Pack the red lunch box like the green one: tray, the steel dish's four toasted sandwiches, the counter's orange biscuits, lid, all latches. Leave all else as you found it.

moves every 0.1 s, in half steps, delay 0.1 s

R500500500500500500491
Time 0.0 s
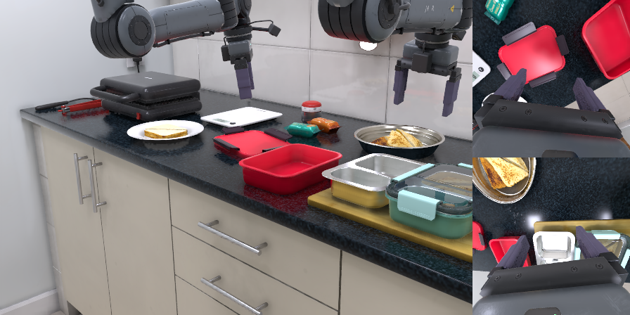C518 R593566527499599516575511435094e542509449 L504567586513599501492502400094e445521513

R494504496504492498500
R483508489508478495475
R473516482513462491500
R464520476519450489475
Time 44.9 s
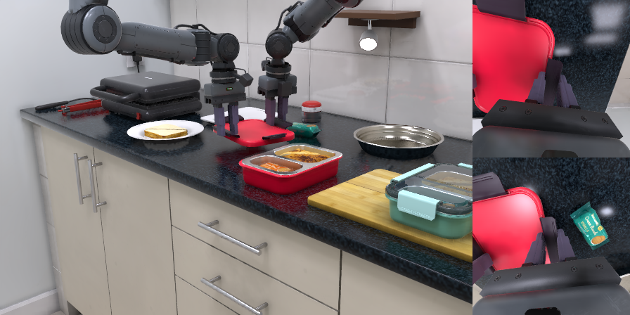C518 R524590616496600508588499548026e560500544 L491590590504600493412500452026e425521531

R515454457498520502500 L503452480498520500500
R527478430498532502500 L506474470498532500500
R532494412500540502500 L508490463500540498500
R531500402500544500500 L509500459500544498500
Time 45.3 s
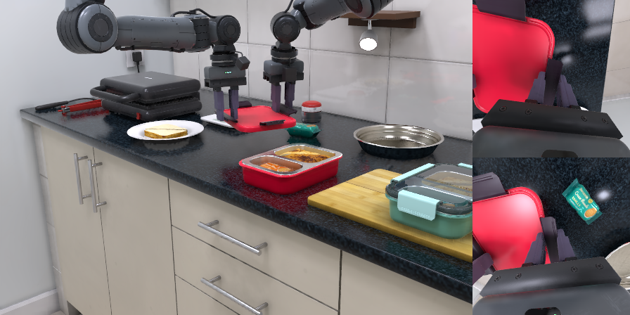C518 R530583599498600509597500523026e568507530 L491583583502600492403500476026e423521529

R529502400500544500500 L511500461498544500500
R527502402500544500500 L514500463498544500500
R525500400500544502500e509526401 L517500463498544498500
R523500396500544500500e505522399 L519500459500544498500
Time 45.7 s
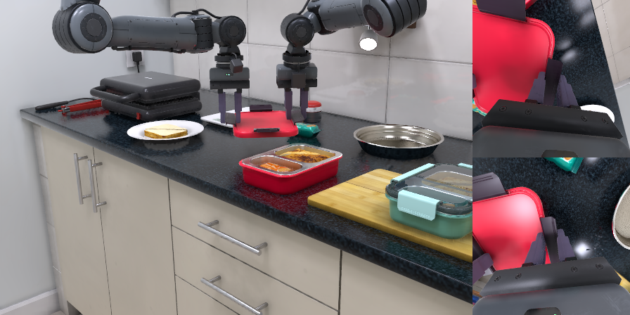C518 R536583580500600509600500494026e572514509 L494583576499600491400500506026e421521529

R521502394500544500500e507514399 L523500458500544500500
R519502392498544500500e509504397 L527500456500544500500
R519502390498544500500e509496393 L531500454498544500500e515502509
R515502391498544500500 L533500452500544500500e519504511
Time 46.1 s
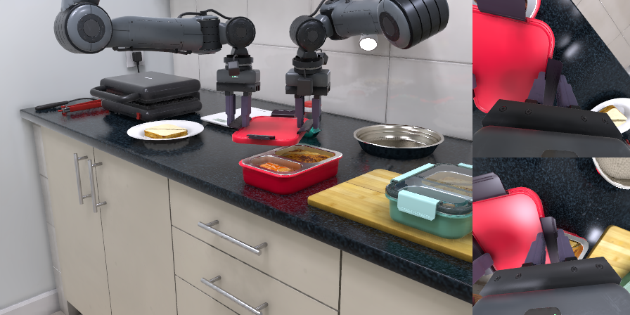C518 R540583557504600509592500461026e574515486 L499583567496600492408500539026e422521531

R513502391500544500500 L535500452500544500500e519504515
R511504393500542500500 L539502449500544500500
R509508397498540500500 L538508447500540500500
R507514419498530500500 L531512456500530498500
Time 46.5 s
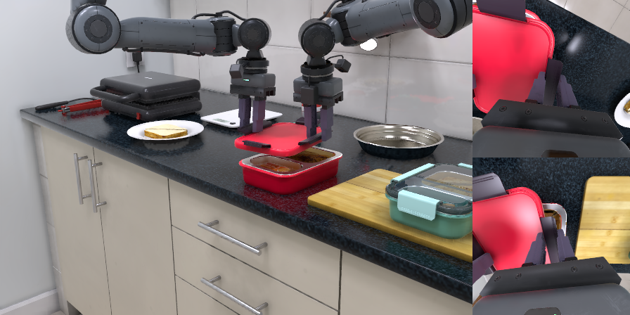C518 R543584533506600507575500434026e584506464 L507584556494600493425500566026e427522535

R504518446498518500500 L520516469500520500500
R502512474 L511510485
R499506492500502500500
hold
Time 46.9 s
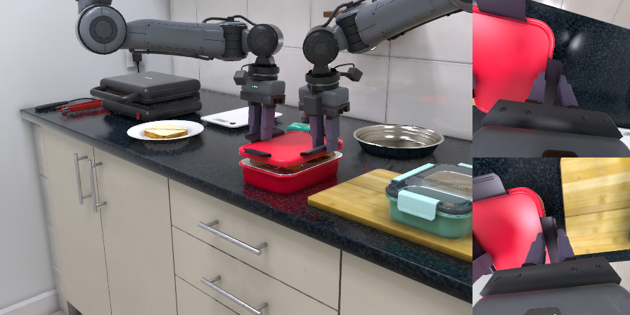C518 R543586526507600507569500427026e590499460 L510586551493600494431500573026e428522537

hold
R498510500 L500508500
R498520498 L498518500
R498522500 L500520500
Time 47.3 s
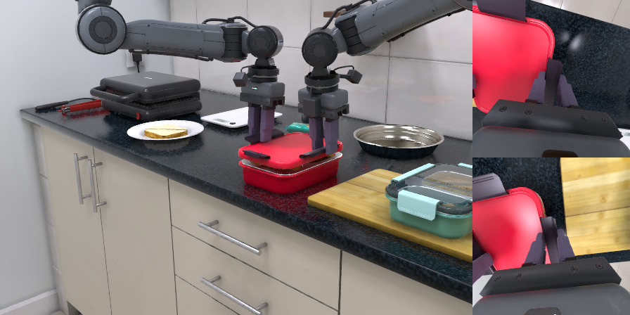C518 R543588526507600507569500427026e591499461 L510588551493600494431500573026e428522539

R500518500 L500516500
L500508500
R500504500
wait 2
R500500500500500500500 L500500500
hold
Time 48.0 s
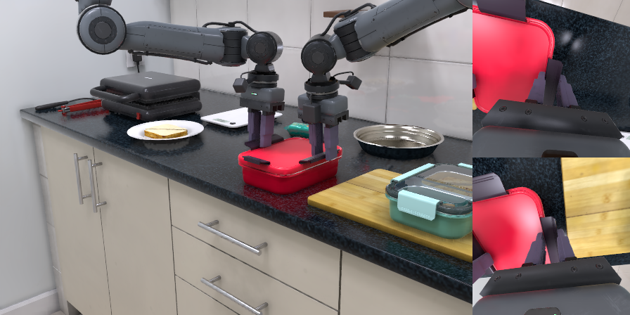C518 R543590526507600507569501427026e592499462 L510590551493600494431500573026e428522540

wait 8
R500500500500500500510 L500500500500500500510
R500500500500500500509 L500500500500500500509
hold
hold
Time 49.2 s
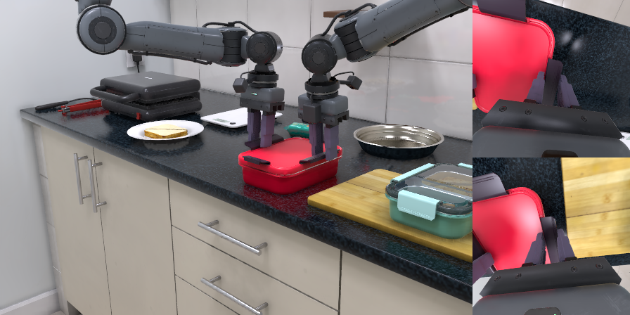C518 R543590526506600507569501427029e592499462 L510590551493600493431500573036e428522540

hold
hold
R500496498 L500496500
R502482496498500500500 L496480502
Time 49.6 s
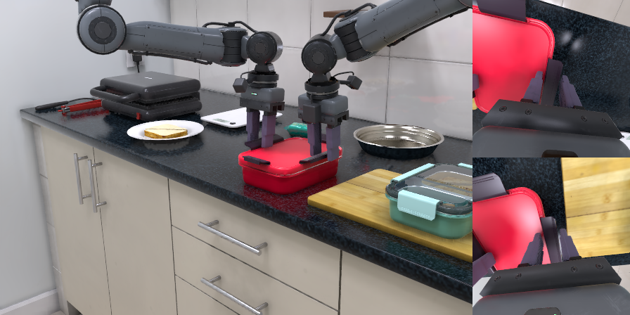C518 R543590526506600507569501427035e592499462 L510590551493600494431500573035e428522540

R509472491 L493470509
R521480479 L479480519502500500500
R530498470 L472498530
R522516476 L478516524500500500500
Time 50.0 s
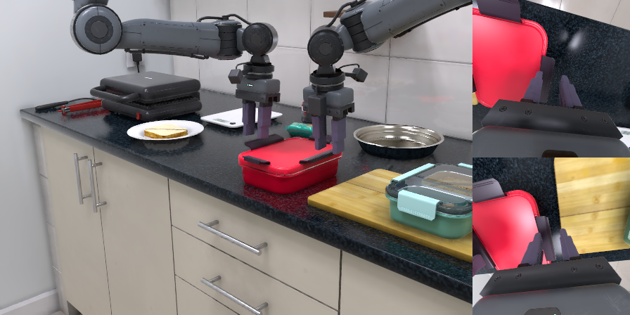C518 R548587521506600506569500427035e595494458 L505587556494600494431500572035e425522537

R511528489 L489528511
R504532498 L496532504
R498530502500498500500 L500532498
R494522506 L506522494
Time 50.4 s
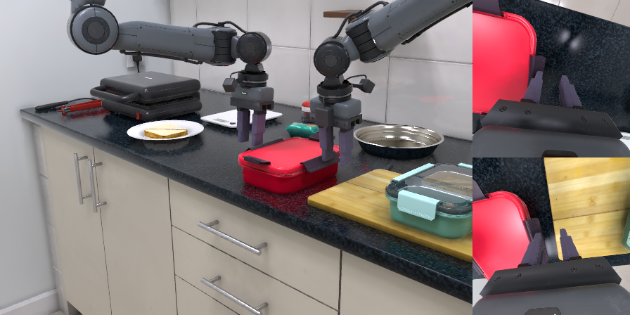C518 R548593520506600506569500428035e596494459 L504593557494600494431500573035e424522541

R492514507 L508512493
R494506504 L506506496
R498498502 L502498498
R504482496 L496482504
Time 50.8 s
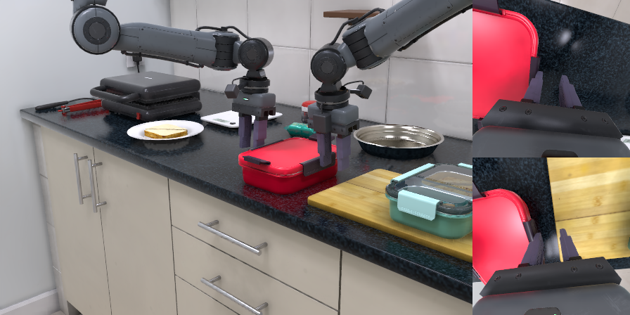C518 R548594521507600506569500428035e595495460 L505594556493600494431500572035e424522542

R507462491 L493464509500500500495
R510450497502496500497 L492452501500496500500
R507450510506488498490 L493452486498490502476
R506466526512474493500 L490466469496480504500
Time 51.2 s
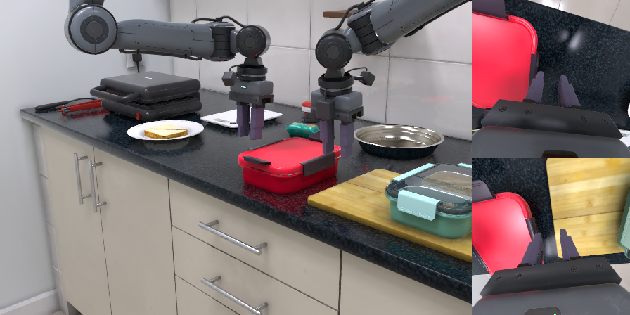C518 R549584521507599509572501431035e599490458 L503585556494600493429500570017e423522534

R509482539516460493480 L487480453494470504483
R513492547519450491500 L484490445492460507500
R514494551523448490493 L486494441490454507500
R514494551523448490500 L490494441488448505500
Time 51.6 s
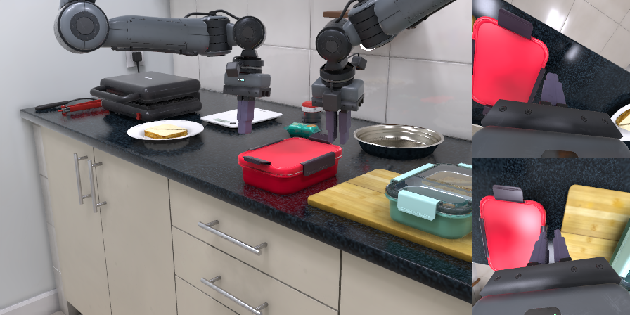C518 R551582531507596525592503460006e605485463 L500582544492599486412500547000e420520526

R512494551523446490494 L492498442488444503500
R506494554524446492500 L500500448488444503500
R502498552524446496500 L507502449486444501500
R495500550524446502500 L513504451486442499500
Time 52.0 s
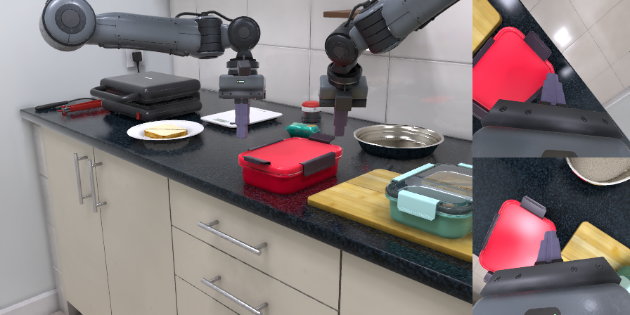C518 R553581543498590543600502500000e608482466 L500581532499597474400501505000e417516516

R487502549524448506500 L513506451486442499500
R483504549525448508500 L515504455488442499500
R483504547523446510500 L515502457488444497500
R485502547523446510500 L513504461487444493500e484470449
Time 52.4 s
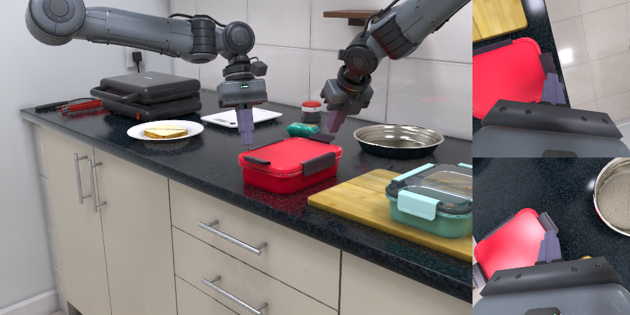C518 R549582555470579553589503545000e610481470 L504582521516593467410500457000e415511506

R487502545523448508500 L514504463489444493500e483468451
R486502535519458507500 L510502469492454495500e487470459
R492502525513470507500 L508500477494468496500e494476468
R497502512506484504500 L505500490496484498500e497488484
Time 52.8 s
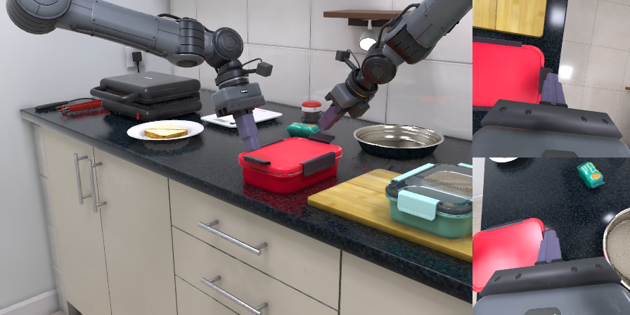C518 R547582561452571552574500568000e611483476 L506583515529590468426500433000e412505496

Le498496496
hold
hold
hold
hold
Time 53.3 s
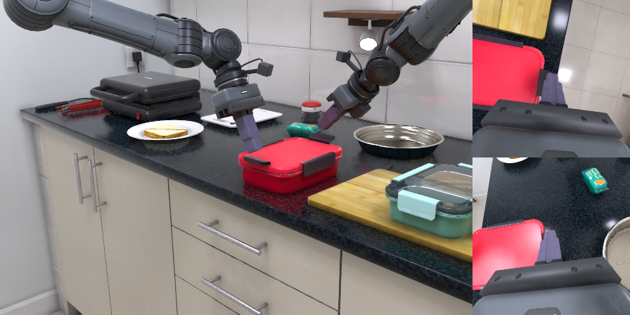C518 R547582562451570551572500569000e611483477 L506583515530590468427499431000e412504496

R498500502
hold
hold
hold
R500516500 L500518498502498498500
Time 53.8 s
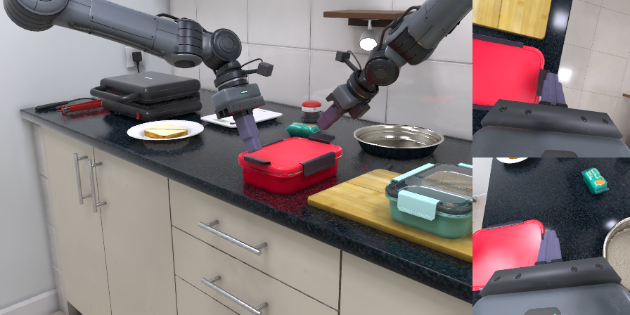C518 R547582562451570551572500569000e611483477 L506583515530590468427499431000e412505496

R500534500498500500500 L500534498
R498540498 L498540500
R500536498 L502536504
R495528492 L506528506
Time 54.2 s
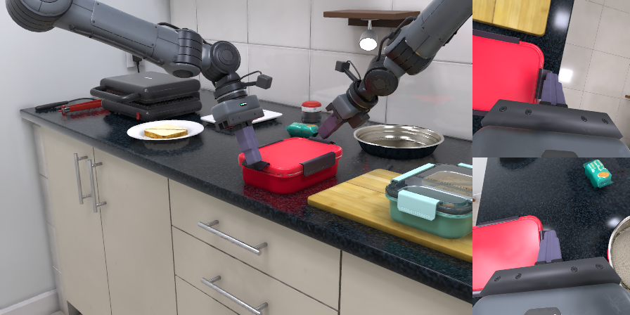C518 R547590562451571551572500569000e608488479 L506591515531590469428501431000e414505496

R491518493 L506516506
L504508506
R498502498
hold
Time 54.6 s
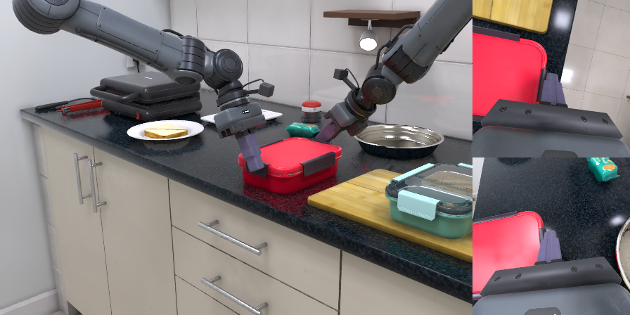C518 R546592561451571551572500569000e607489479 L507593515531590468428500431000e416506497

hold
R513492509 L489492491
R525482518 L477482480
R526468522 L476470476
R517460515500500500531 L483460483500500500531
